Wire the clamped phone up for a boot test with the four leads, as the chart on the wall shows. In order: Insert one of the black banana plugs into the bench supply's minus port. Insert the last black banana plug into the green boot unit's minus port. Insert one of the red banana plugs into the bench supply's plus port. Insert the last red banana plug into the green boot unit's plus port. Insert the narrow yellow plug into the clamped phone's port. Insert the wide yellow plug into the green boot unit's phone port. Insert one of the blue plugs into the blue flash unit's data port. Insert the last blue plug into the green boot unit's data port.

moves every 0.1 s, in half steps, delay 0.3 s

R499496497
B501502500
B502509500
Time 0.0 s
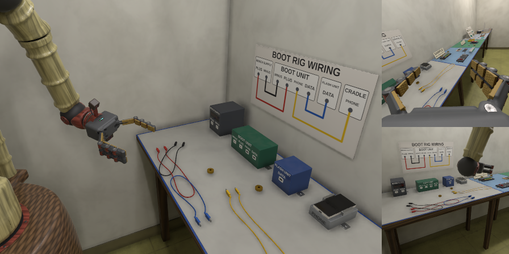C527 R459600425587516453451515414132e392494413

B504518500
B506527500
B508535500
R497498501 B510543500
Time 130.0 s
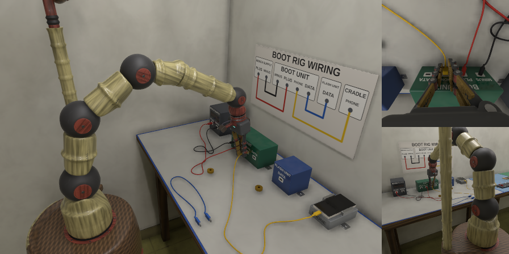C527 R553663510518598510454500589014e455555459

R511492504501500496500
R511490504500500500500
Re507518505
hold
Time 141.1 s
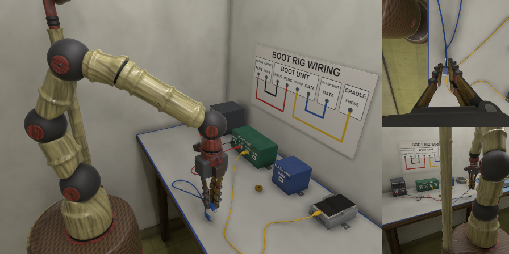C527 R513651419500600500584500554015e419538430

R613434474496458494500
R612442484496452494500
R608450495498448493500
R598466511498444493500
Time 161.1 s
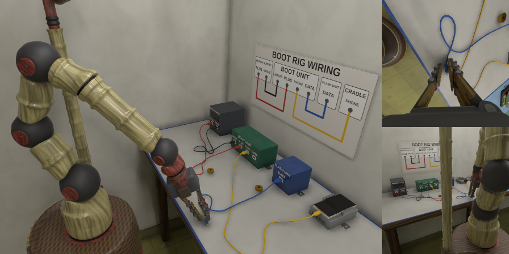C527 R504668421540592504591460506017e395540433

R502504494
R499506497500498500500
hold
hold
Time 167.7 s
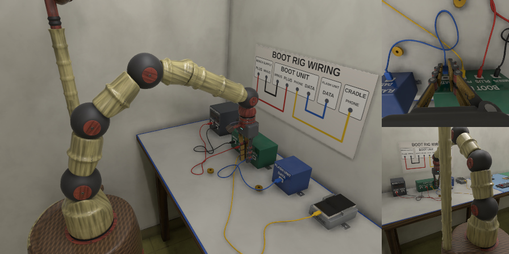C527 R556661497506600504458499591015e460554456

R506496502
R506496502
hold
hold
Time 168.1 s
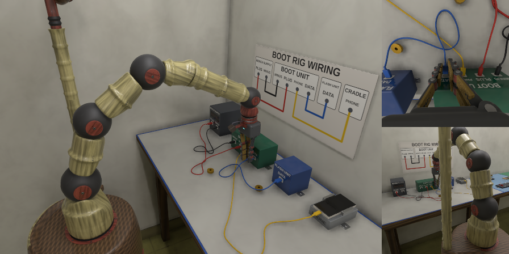C527 R557662498506600504458499591015e462555457

hold
R508496503501498496500
R513496505502498494500
R516494508502500494500
R518494508
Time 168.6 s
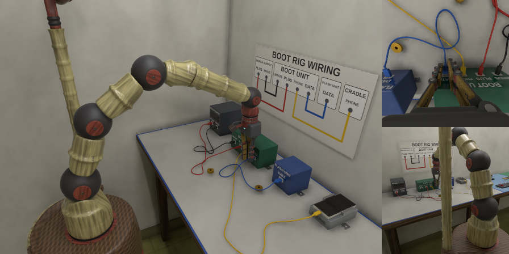C527 R558662498506600504458499591015e463555457

R515494505504500495500
R515494505
hold
R513494505
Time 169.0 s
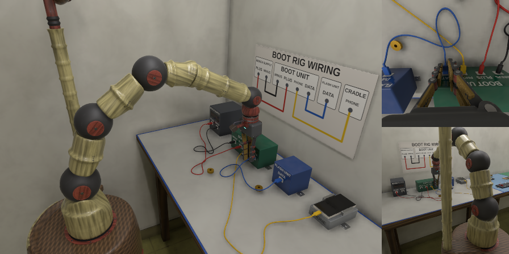C527 R559662498506600503457500590015e464556458

R508494503501500496500
R500496500501500498500
R498496499
R496496499
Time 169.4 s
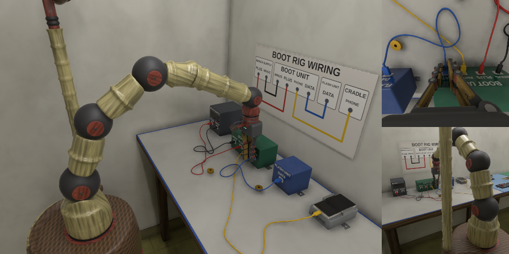C527 R559662498506600504457499590015e464556458

hold
hold
R496496499500500500511
R498496499
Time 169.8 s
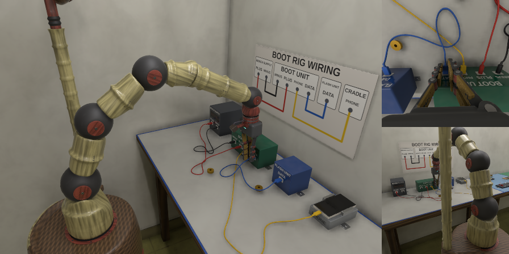C527 R559662498507600504457500590015e463556457

Re504514499
hold
hold
hold
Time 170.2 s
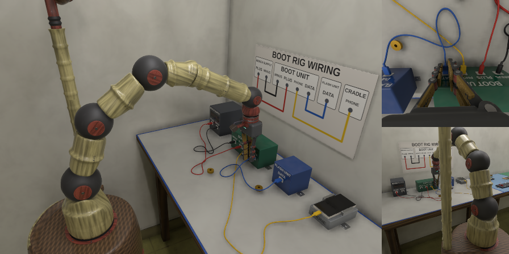C527 R559662498506600503457500590015e463556457

hold
hold
hold
hold
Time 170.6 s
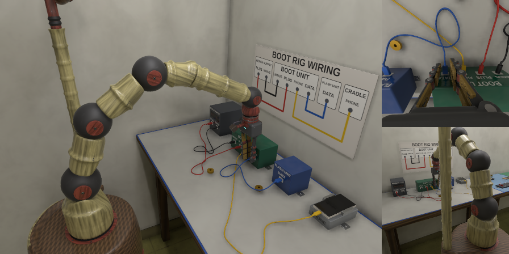C527 R559662498507600503457500590026e463556457

R497488497500500500514
R493476495501500498540
R484456492503504497540
R470440488505506491540
R460428482508508482540
R452426479512508472534
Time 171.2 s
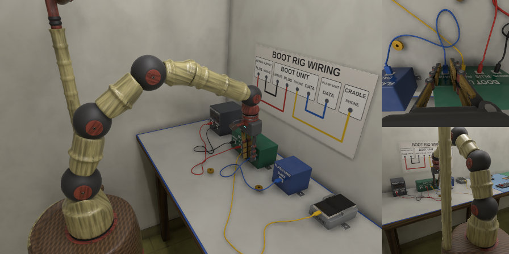C527 R558659498507600504457500590027e462555457

R450426478515506463500
R452428479518502455500
R452432479519500452500
R452432479521500452500
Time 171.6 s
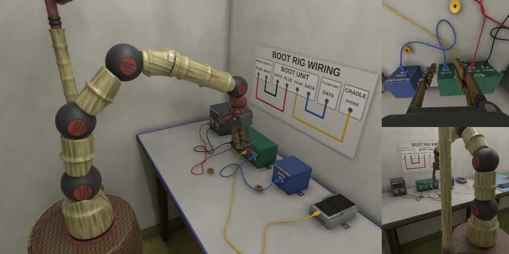C527 R550645495522597510462499593057e446545450

R454434480520500454500
R458438481518500455500
R469454487514500467500
R478468490510500478500
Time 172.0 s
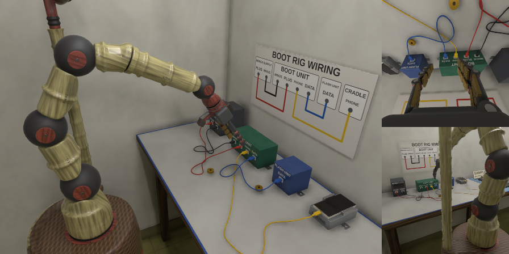C527 R540630490557579524463499593070e411537435

R491484495504500489500
hold
hold
hold
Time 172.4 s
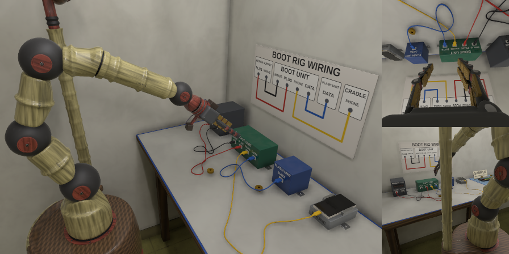C527 R535623488570565529463499593070e398538430

R501492490
R505490480
R512488466
R516486455
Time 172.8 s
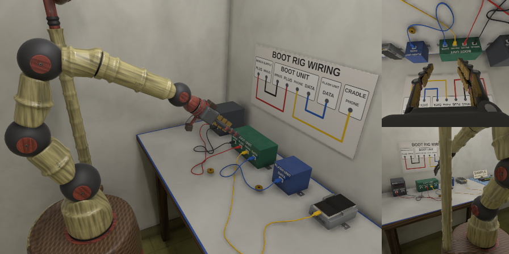C527 R535624488570565529463500593070e398538430

R520484448
R520484450
R516488461
R510488472
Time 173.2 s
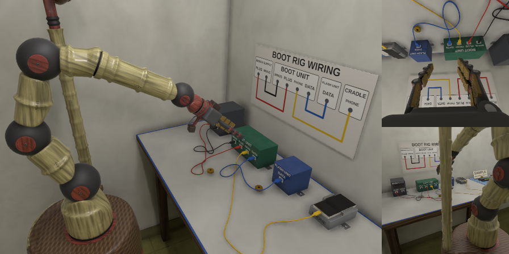C527 R539621480570565529463499593070e397538430

R503494484
hold
hold
hold
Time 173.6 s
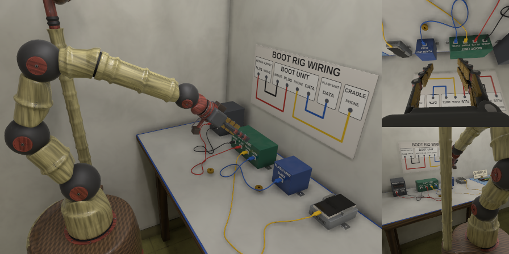C527 R541620475570565529463499593070e397539430

hold
hold
hold
hold
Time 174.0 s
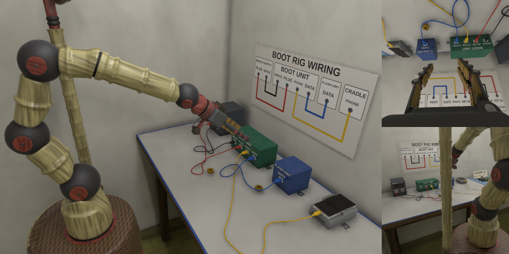C527 R541620474570565529463500593070e397539431

hold
hold
hold
hold
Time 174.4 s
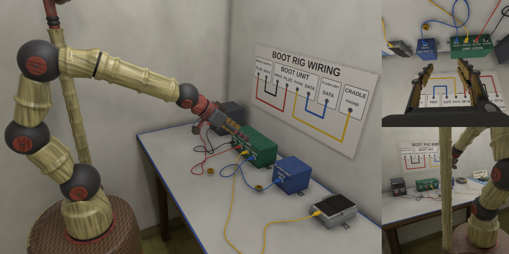C527 R541620474570565528463500593070e397539431

hold
hold
hold
hold
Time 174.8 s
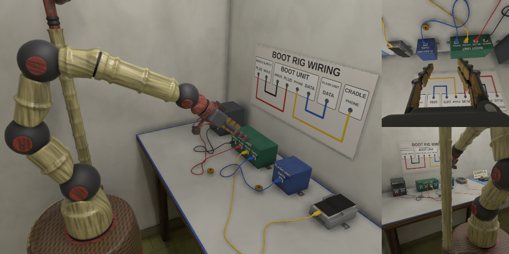C527 R541620474570565528463500593070e397539431

done
